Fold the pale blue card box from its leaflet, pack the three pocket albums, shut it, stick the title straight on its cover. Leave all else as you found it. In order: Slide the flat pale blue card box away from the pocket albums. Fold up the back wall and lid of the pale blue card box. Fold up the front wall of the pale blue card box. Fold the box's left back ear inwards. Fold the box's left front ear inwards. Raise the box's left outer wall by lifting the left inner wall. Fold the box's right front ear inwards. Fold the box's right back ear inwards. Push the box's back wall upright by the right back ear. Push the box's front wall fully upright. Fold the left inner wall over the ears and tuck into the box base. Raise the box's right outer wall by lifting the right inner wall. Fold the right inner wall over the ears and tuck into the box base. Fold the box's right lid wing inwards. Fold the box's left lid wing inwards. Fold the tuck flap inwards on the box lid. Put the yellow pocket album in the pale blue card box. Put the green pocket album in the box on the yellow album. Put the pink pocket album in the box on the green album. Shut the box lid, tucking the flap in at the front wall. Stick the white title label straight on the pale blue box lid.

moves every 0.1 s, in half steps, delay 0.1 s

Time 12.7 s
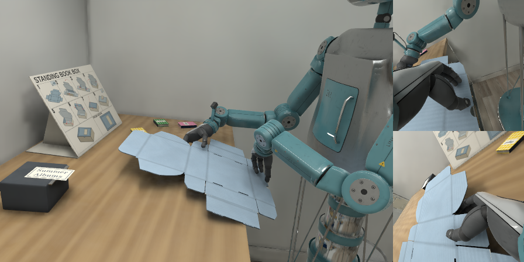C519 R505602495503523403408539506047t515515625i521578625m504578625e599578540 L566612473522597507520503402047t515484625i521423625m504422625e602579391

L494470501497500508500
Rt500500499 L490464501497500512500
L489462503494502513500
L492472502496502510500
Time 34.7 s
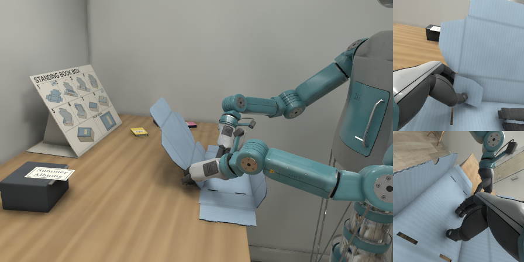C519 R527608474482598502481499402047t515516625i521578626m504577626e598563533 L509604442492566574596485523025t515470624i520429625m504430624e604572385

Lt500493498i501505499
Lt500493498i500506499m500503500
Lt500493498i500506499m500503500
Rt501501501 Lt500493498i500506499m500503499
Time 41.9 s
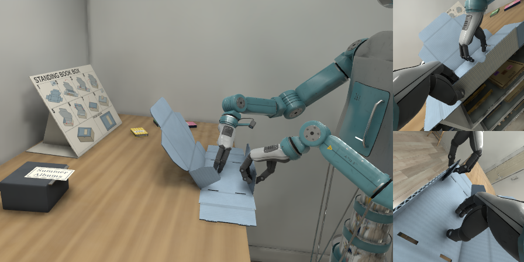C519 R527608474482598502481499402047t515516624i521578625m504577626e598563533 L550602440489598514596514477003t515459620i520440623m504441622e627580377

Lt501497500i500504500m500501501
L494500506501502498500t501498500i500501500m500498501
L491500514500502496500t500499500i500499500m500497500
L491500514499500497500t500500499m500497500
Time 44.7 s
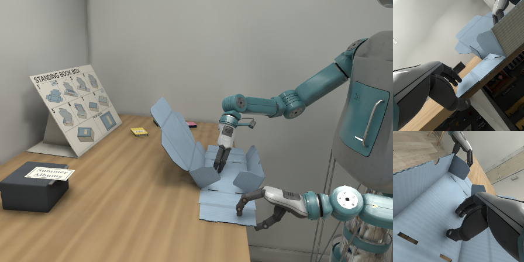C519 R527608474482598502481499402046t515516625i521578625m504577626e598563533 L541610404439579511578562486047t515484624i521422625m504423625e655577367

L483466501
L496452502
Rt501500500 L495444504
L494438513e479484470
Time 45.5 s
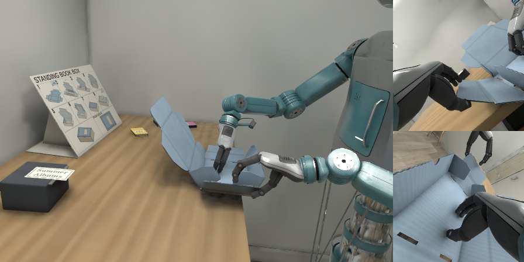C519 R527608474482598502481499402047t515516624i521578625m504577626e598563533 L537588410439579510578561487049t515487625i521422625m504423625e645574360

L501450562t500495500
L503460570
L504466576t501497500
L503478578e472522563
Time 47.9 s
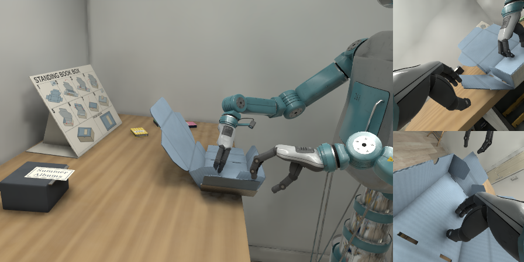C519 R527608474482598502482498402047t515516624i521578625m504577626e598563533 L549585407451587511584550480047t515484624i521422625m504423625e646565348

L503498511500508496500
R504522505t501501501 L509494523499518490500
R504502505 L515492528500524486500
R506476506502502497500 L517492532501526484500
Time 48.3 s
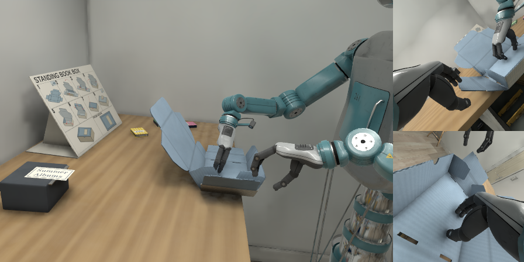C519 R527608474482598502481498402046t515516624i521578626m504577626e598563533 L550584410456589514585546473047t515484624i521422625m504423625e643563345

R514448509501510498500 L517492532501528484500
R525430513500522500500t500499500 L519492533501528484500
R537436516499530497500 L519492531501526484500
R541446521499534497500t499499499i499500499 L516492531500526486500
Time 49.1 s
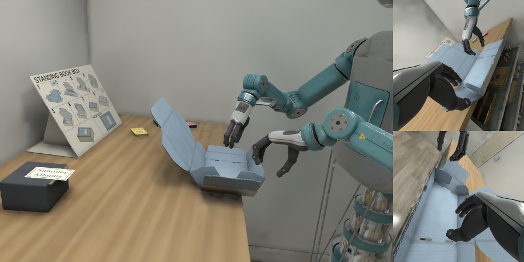C519 R539588484490599503446497416047t515516624i521578625m504577626e607566546 L553583426481597518572526436047t515484624i521422625m504423625e619554342

R509490550484526485500 L466508547476530504500
R504492550482526484500 L466508547477530502500
R503496552482526484500 L466510547477530502500
R503496552481526486500 L466510547477530502500
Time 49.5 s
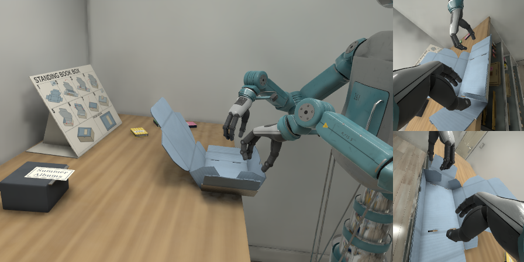C519 R541586493499600492431494428047t515516624i521578625m504577626e611566550 L547584435482598507558516420047t515484624i521422625m504423625e608555350

R503494552481526486500 L467512548479530503500
R503494552481526486500 L467518545479530503500
R503496552481524486500 L464538541483530504500
R504498550482524487500 L465562537491530504500
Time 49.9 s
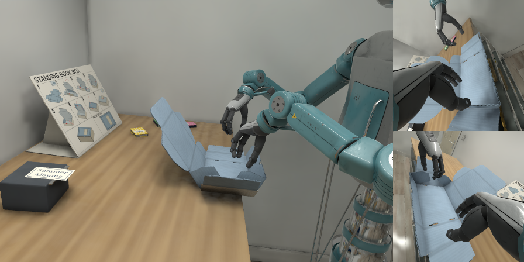C519 R542584503507597477418492443047t515516624i521578625m504577626e617567555 L539588444479598495538503408047t515484624i521422625m504423625e595554362

R521504537492526490500e537510512 L469574530496526502500
R542512524502526494500 L473572523498522503500
R558518517509528496500 L483560513501514503500
R565522517511532497500 L491546506
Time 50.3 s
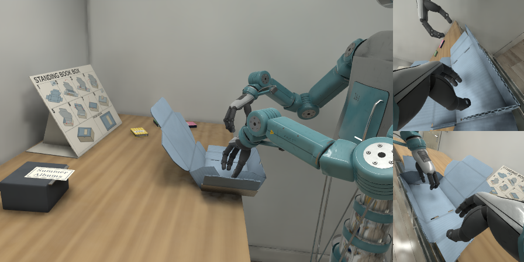C519 R550586511507596473407496462047t515516624i521578625m504577626e629569560 L533604450477597496520501402047t515484624i521422625m504423625e591556372

R572524517511534497500 L498538503500502500500
R576528515512532500500 L500536500
R576538507512526507500 L501526498
R577548499510520514500
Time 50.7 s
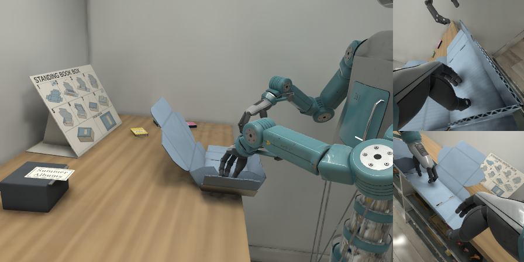C519 R564591514501598479402497483047t515516624i521578625m504577626e643572561 L532608451476597498519502402047t515485624i521424625m504423625e591558374

R575554490509514520500 L502524494498500499500
R572556484508510524500 L502524494i500497500
R556554474508508521500 Lt501498500
R532548464508506517500 Li501497501
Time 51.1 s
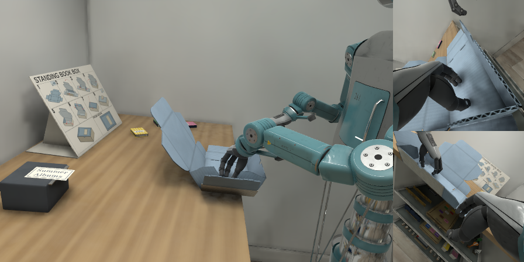C519 R579602511484598485402483492047t515516624i521578625m504577626e670572555 L532608451476597497519502402047t514485624i521424625m504423625e591558374

R503536457 Li501497501
R482524458 L500524496
R465506473500500496500 Li501496501
R457488494500500493500
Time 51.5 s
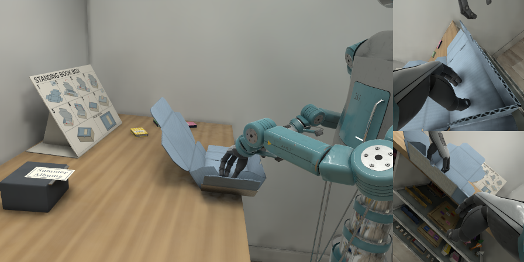C519 R579609503479597488403478494047t515516624i521578625m504577626e678575543 L532608451476597498519502402046t515485624i521424625m504423625e591558374

R450478504500500493500
R447478505498500492500 Li501495501
R444480498500500493500 Lt502498501
R444480491500498493500
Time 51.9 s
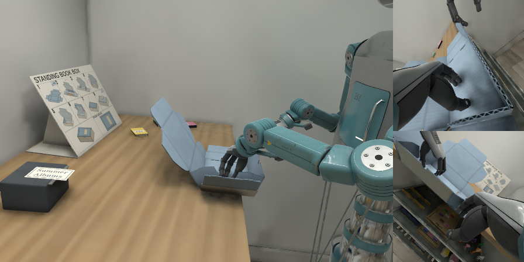C519 R569604503484598488402483494047t515516624i521578625m504577626e665579542 L532608451476597498519502402046t515485624i521424625m504423625e591558374

R449484480499498497500m501501499 Li501494501
R453488470501500503500
R462490459500500507500m500501500
R473492452500500507500 Li501494501
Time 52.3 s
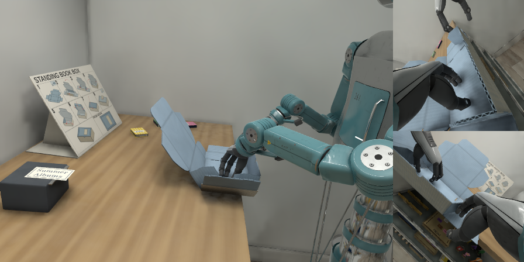C519 R559601498485598488402484493047t515516624i521577625m505578625e652582538 L532608451476597497519502402046t515484625i521424625m504423625e591558374

R487496449500500507500e489506469
R496500450500500507500i501501501e492504486 Li501493501
R500500467500500507500e497502498
R499502487
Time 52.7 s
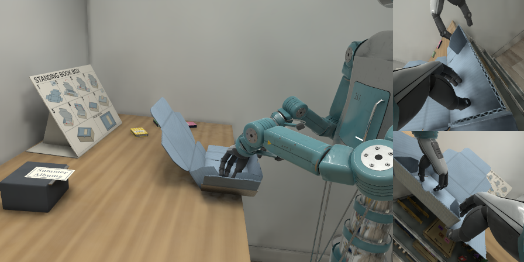C519 R557600488479597489403478493047t515516624i521578625m504578625e649584532 L532608451476597498519502402046t515484625i521424626m504423625e591558374

Ri501500500
hold
Lt501499499i501492500
hold
hold
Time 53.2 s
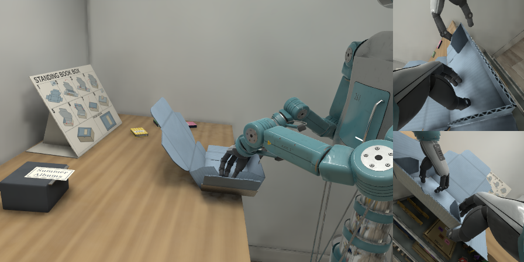C519 R557600488478597489403477493047t515516624i522578626m504578625e648584532 L532608451476597498519502402046t515484624i521423625m504423625e591558374

R494504501
hold
Li501492501
Ri499500500 Lt502498501
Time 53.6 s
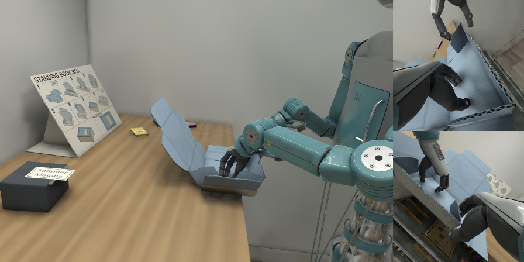C519 R556600488478597489403477493047t515516624i522578626m504578625e648584532 L532608451476597498519503402046t515484624i521423625m504423625e591558374

hold
R494504498t500504500i500499500m500496500 Li501491501
R488510493t500509500i500499500m500490500
R483514489t500512500m500488500
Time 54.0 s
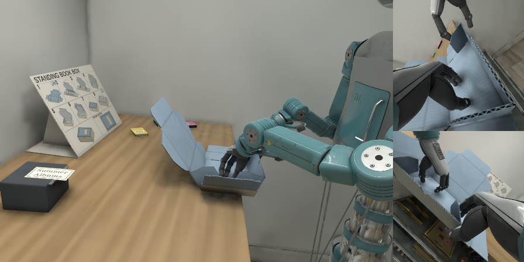C519 R556601487478597489403477493042t515519624i521578626m504574625e648584532 L532608451476597498519502402046t515483624i521423625m504423625e591558374

R483508489499500497500t501504499i500495499m500500499e481498500 Lt502499500
R488502493499500494500t501514496i500487497m500500498e473496509
R492500495500498493500t503525491i500479495m500497497e472496511 Lt501500500
R493500496500498493500t503524492i500485497m500495498e477498507
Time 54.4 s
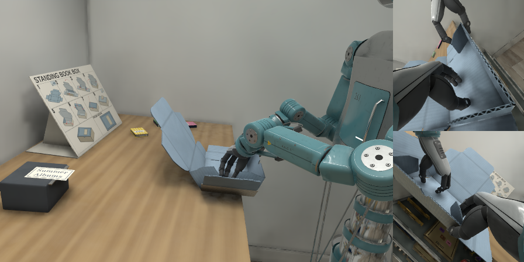C519 R554602486481597488402480493029t515527623i521570624m504571624e644583532 L532608451476597498519502402046t515484624i521423625m504423625e591558374

R494498494500500493500t503519494i500490498m500493499e481498500
R497498493500500493500t502513495i499493498m500494499
Rt502513495i499491497m500494499 Lt501500501
Rt502511495m500497499
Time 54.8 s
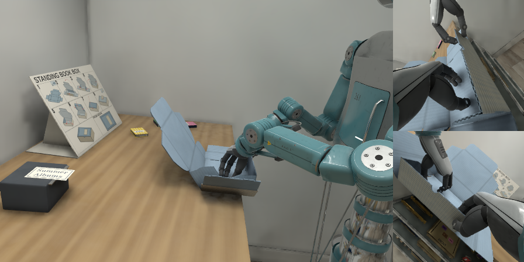C519 R554602485486598489401485493005t515541619i520560622m504563622e641583532 L532608451476597498519502402046t515484624i521423625m504423625e591558374

Rt503514496i500487497m500494500
Rt502507499i500492499m500497501
R493500496t501503500i500496499m500500501 Lt501501500
R490502489499500497500t500501499i500499499m500503500e485498498
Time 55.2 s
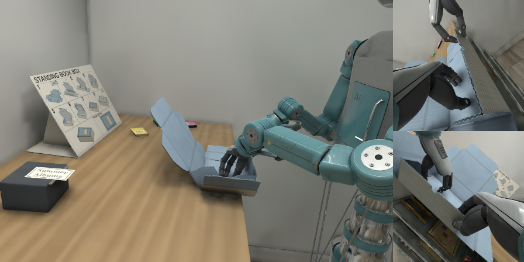C519 R554602485486598488401485493003t515541621i520559624m504558622e640583532 L532608451476597497519502402046t515483625i521422626m504423625e591558374

R488502485499500494500t500500498i500501499m500503499e477496499 Li501492500
R491500487498500499500t501500498i500502499m500503499
R496502495500500504500t501501499i500503500m500503500
R497502501500500507500t501501499i500503500m500504500
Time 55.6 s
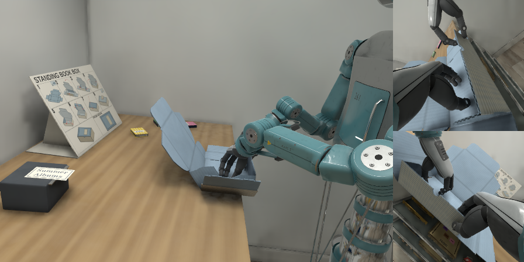C519 R553602483487598488401486494009t514537620i520561623m504561622e637583532 L532608451476597497519502402047t515484624i521421625m504423625e591558374

R497500505500500507500t501491501i500510501m500509501
R497500512500500507500t502481503i500518502m500513502
R498502522502500508500t502477503i501520502m500511503 Li501494501
R500502531502500508500t501479502i501513501m500507502 Lt502502501
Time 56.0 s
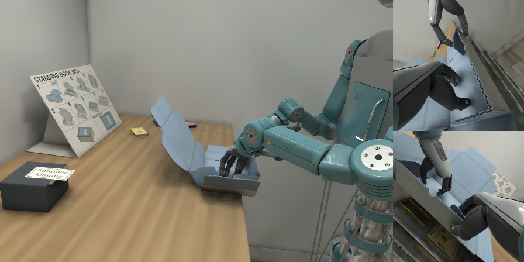C519 R552602484481597488402480493033t515525622i520575624m504572623e640583533 L532608451476597497519502402047t515483624i521421625m504423625e591558374

R501502536500500507500t500493501i501503500m500503501
R501502543500500507500t499501501i500498501
R496502547497500505500i500497500
R478500545485504502500i500497500m500501500 Li501494500
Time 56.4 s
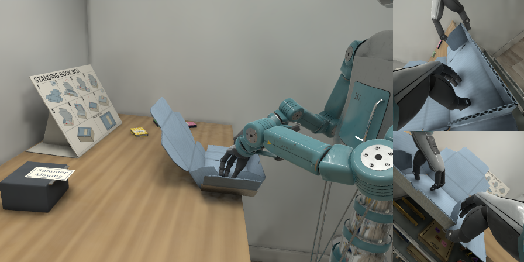C519 R553602493475596489404475493050t515514624i521582625m504577625e645581540 L532608451476597497519502402047t515484625i521422626m504423625e591558374

R461500544471510501500i500497500
R453498544467512500500 Lt502502500
R452498543465512499500i500498500 Li501495501
R452498543465512499500
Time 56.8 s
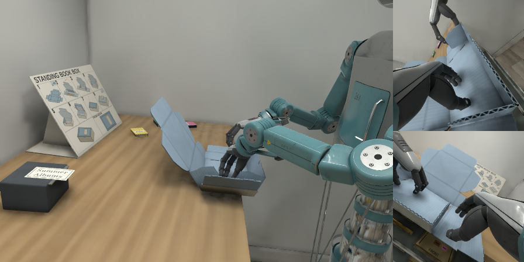C519 R546601501473592471404473505047t515515625i521578626m504578625e645579547 L532608451476597497519502402047t515484625i521421625m504423625e591558374

R451500545465512499500 Li501495501
R452500546464512501500
R453500544462512500500 Li501495500
R452498543465512499500
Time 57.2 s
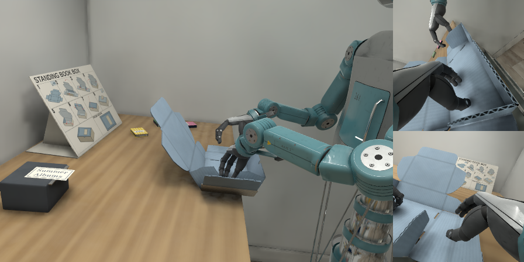C519 R536600510470582450405477520047t515515625i521578625m504578625e642577551 L532608451476597498519503402047t515485624i521422626m504423625e591558374

R450500542465512499500
R447502542465512499500 Li501496500
R439504540468512499500
R424508530477508499500
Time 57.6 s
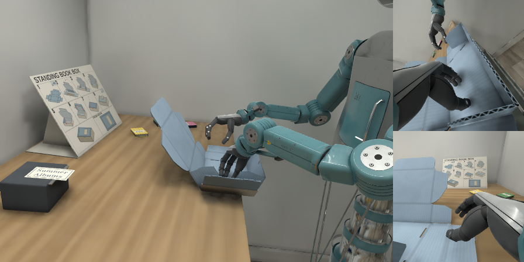C519 R525599518465566434407484533047t515515625i521578625m504578625e637574555 L532608451476597497519502402047t515484624i521421625m504423625e591558374

R410514519486504500500
R402516509 Lt501501500
R407518498499502497500
R424522478502502494500 Li501497501
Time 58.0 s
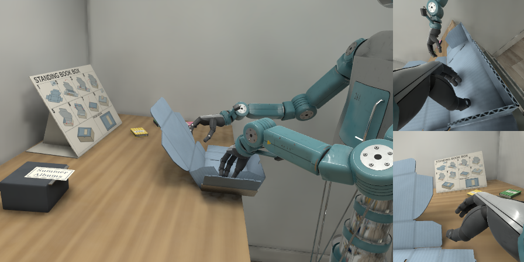C519 R506601522463560429408487537047t515515625i521578625m504578625e620569554 L532608451476597497519502402048t515485624i521422625m504423625e591558374

R445526460501500491500
R465526450500500488500 Lt501500500
R487522454500500488500
R520512475
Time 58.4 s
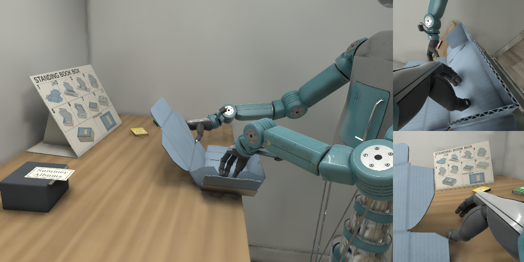C519 R497606514467562429407494537047t515515625i521578625m504578625e606565544 L532608451476597498519503402048t515485624i521422625m504423625e591558374

R548500492 Lt502499501
R557490491499500497500 Li500497501
R553480476500500493500
R543480461498500485500
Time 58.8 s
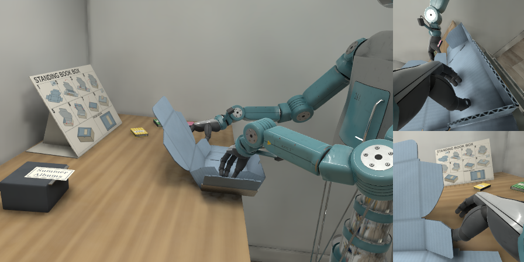C519 R506605511469563429407496537046t515516625i521578625m504578625e613569546 L532608451476597498519502402047t515485624i521422626m504423625e591558374

R532484454498500477500
R515492450499500468500
R501500449497500463500
R488508448497500460500 Lt502499500i501497500
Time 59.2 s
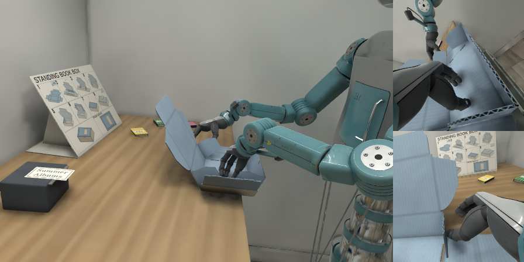C519 R513602501481567428408514537046t514517624i521578625m504578625e616572544 L532608451476597498519502402047t515485625i521422626m504423625e591558374

R483512456496500465500t502499499
R487508475498500480500
hold
R497504501t502499500
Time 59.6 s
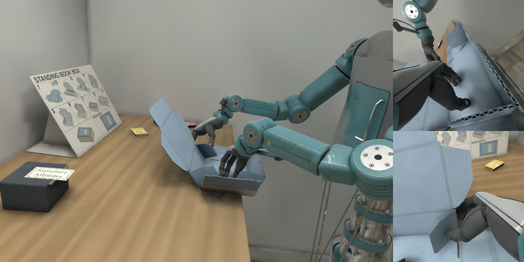C519 R511603494494568427413532537046t515516624i521578625m504578625e606568537 L532608451476597498519502402047t515484624i521422625m504423625e591558374

Lt502499500i501498500
Rt501499501
hold
R501504498t500504501i500496500m500497501 Li501499501
